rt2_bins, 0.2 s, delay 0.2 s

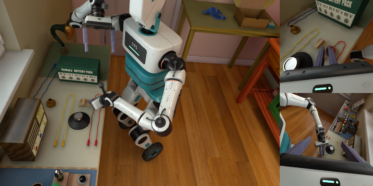R 333 -40 390, 32 71 -63, 95 -25 20, 128. L 405 -30 37, 15 -69 -71, -98 -21 0, 15. Base. Camera 746 787 1081, -45 -51 -73, -82 56 11

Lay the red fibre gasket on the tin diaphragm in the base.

0 128 128 128 128 128 128 0 128 128 128 128 128 128 255 128 128 128
